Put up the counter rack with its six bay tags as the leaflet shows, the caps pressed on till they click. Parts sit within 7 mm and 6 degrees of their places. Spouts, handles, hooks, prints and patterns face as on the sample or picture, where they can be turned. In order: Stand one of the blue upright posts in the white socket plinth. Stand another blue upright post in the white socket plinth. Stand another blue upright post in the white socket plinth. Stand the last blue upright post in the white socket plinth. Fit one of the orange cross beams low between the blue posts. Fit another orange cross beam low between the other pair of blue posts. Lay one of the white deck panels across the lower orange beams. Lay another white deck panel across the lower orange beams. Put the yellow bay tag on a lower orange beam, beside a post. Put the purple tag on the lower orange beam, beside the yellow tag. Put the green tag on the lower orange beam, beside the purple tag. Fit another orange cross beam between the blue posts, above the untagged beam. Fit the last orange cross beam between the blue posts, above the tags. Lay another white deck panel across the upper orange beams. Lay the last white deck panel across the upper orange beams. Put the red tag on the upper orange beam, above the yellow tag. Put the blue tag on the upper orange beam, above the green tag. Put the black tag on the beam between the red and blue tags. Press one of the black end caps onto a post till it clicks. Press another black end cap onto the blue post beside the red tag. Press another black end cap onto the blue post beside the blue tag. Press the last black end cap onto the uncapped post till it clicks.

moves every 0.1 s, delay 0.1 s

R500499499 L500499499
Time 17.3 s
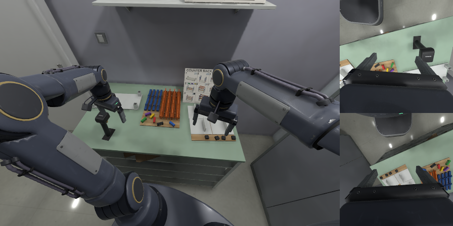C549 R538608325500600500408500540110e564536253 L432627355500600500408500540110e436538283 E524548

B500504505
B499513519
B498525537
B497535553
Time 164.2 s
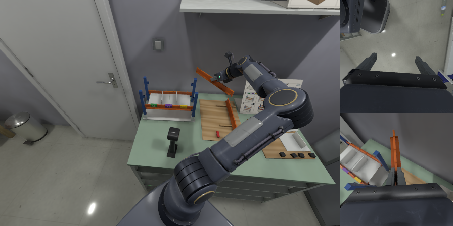C549 R561618428458571556580500560006e579570318 L401627174500600500458500409110e470538190 E455548

R455484504501481500500
R451491502500481500500
R446497500500481500500
R445502498500482501500
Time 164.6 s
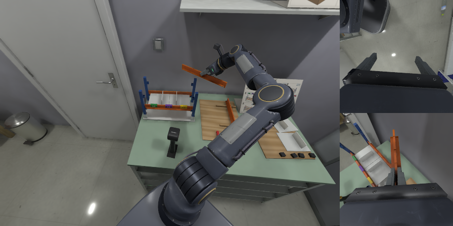C549 R541613430444571542560500580006e575573327 L401627174500600500458500409110e470538190 E455548

R444504496500481501500
R444505495500481500500
R443505496501481500500
R445505496501482500500
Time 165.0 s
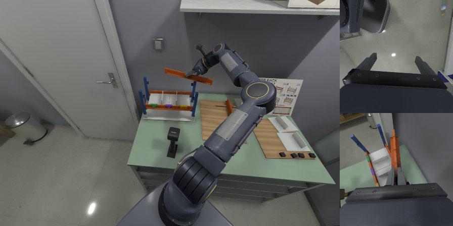C549 R518615428434571525536500593006e569578338 L401627174500600500458500409110e470538190 E455548

R451504496500484500500
R462503496500487500500
R476501497500492500500
R490500498
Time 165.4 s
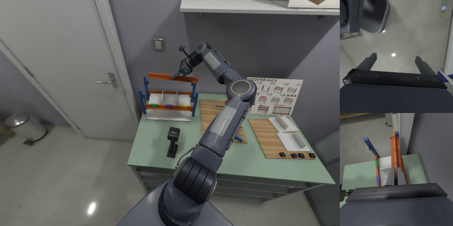C549 R499618427430571511515500599006e562583346 L401628174500600500458500409110e471538190 E455548

R497499499500499500500
hold
R500498499
hold
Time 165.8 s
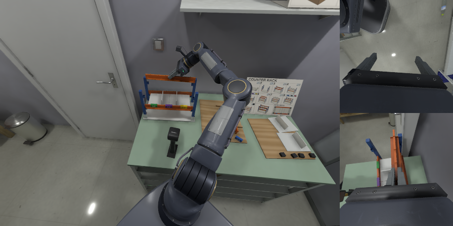C549 R498618427430571509513500599006e562583347 L401628174500600500458500409110e470538190 E455548

hold
hold
hold
R500498498
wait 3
R500502502
R500505507
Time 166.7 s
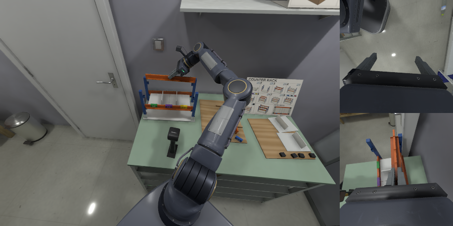C549 R498618427430571509513500599006e561583347 L401628174500600500458500409110e470538190 E455548

R500508511
R499509514500499500500
R498507512
R497506510500498500500
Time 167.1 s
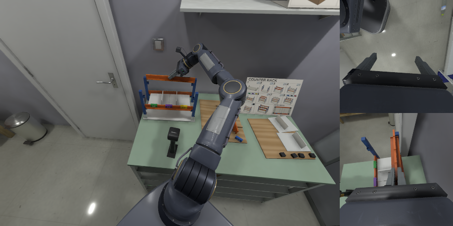C549 R498622432430571508512500599006e557588352 L401628174500600500458500409110e470538190 E455548

R498504507501497500500
R499504505501496500500
R501504503500497500500
R502503502500498500500
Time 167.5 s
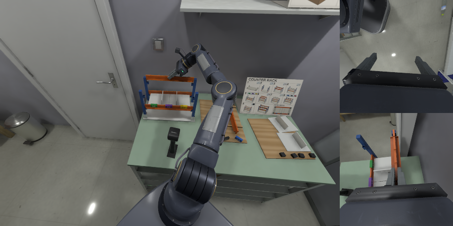C549 R497624435430571506508500600006e552592356 L401628174500600500458500409110e470538190 E455548

R502505500
R501506499500499500500
R500508499
R500509499
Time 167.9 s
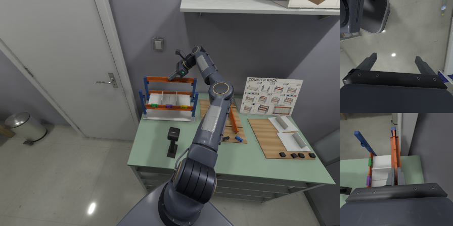C549 R498627436430571504506500600006e552594357 L401628174500600500458500409110e470538190 E455548

R500508499
R500505499
hold
hold
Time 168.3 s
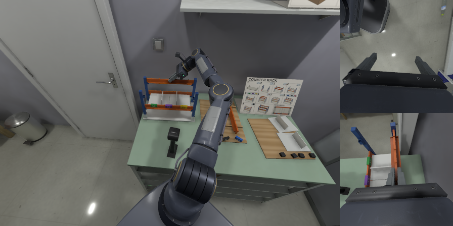C549 R497630436429571504506500600006e553595357 L401628174500600500458500409110e470538190 E455548

hold
hold
hold
R500501499500500500521
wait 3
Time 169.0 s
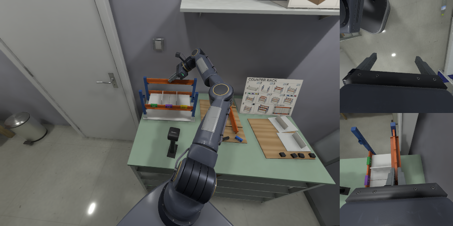C549 R498631436430571504506500600021e553595357 L401628174500600500458500409110e470538190 E455548

hold
hold
R501496499
R503491498
R504484496500500500523
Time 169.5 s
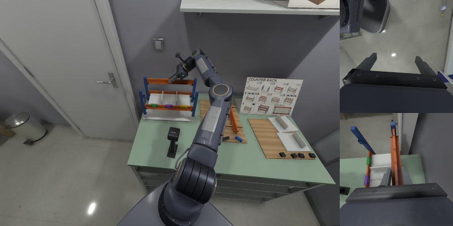C549 R498630436429571504506500600027e553595356 L401627174500600500458500409110e470538190 E455548

R506478492
R507475484
R506474472
R505477464
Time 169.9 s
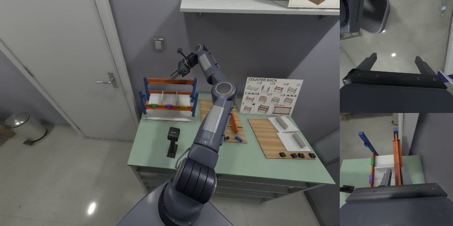C549 R501621431430571504506500600037e558588351 L401628174500600500458500409110e471538190 E455548

R503479462
R502484468
R501489478
R501494487
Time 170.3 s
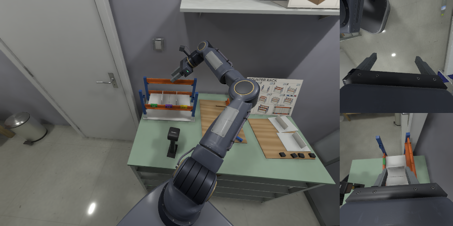C548 R502614418430571504506500600050e567579340 L401628174500600500458500409110e470538190 E455548

hold
hold
hold
hold
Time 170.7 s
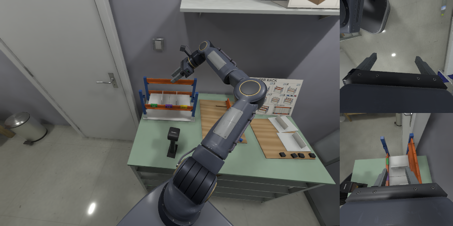C549 R502613416429571504506500600050e568578339 L401628174500600500458500409110e470538190 E455548

B499499499
B493494495
B482484486
B470474477
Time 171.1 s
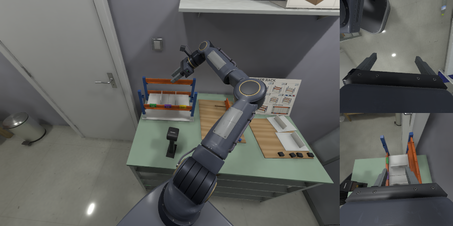C549 R503613416430571504506500600050e569578339 L401628174500600500458501409110e472538190 E455548

B462467471
B460465470
B463468472
B471475478
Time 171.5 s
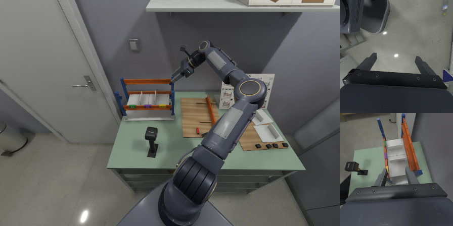C549 R502613416429571504506500600050e567578339 L400627174500600500458500409110e470538190 E455548

B483485487
hold
hold
hold
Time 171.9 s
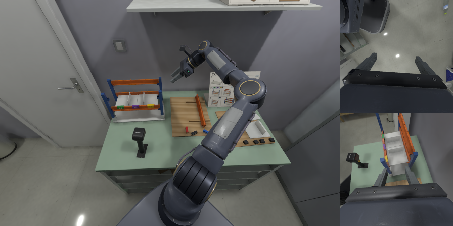C549 R502613416429571504506500600050e568578339 L400628174500600500458500409110e470538190 E455548

R501499500
hold
R500499499
hold
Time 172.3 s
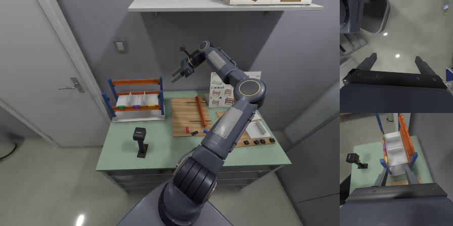C549 R502613416429571504506500600050e568578339 L401628174500600500458500409110e470538190 E455548

hold
R502502499501498499477
R506505499502495498500
R511510499504490496500
R515514499505487495500
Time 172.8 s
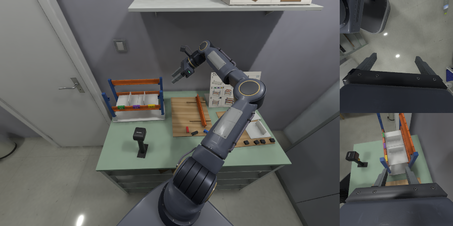C549 R505615416431573501498497600043e567580341 L401628174500600500458500409110e470538190 E455548

R517518499506485494500
R519519499507483493500
R519519499507483493500
R519518499506483493500
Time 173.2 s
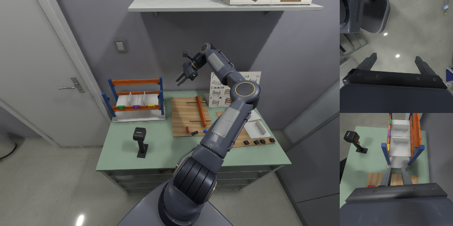C549 R511622416438578494477490597027e566584344 L401628174500600500458500409110e470538190 E455548

R520519499506483493500
R520519500507483493500
R520518500507483493500
R520518500507483492500
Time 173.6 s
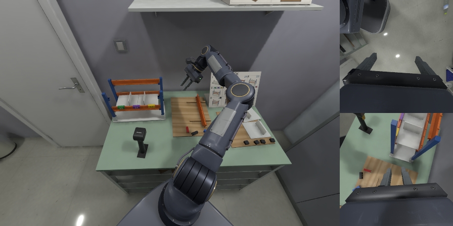C549 R521632416450585487450484585027e565588347 L401628174500600500458500409110e470538190 E455548

R520519500507483492500
R519519500506484493500
R520518500506484493500
R521518500507483493500
